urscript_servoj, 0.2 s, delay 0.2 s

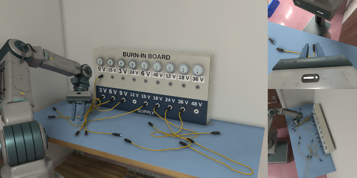R joints -69 55 -57 90 27 97 148, 417 229 78, -51 -39 -77, -59 81 -1, 26. Torso joints 429. Base. Camera -253 -696 545, 72 63 -29, 66 -75 -2
servoj([-1.1998, 0.9563, -0.9967, 1.5664, 0.4656, 1.6918, 2.5749])
rq_move(195)
set_torso([0.429])
set_base([0.000, 0.000, 0.0000])

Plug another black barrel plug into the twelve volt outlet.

servoj([-1.1978, 0.9732, -0.9889, 1.5827, 0.4963, 1.6887, 2.6061])
set_base([0.000, 0.000, -0.0001])
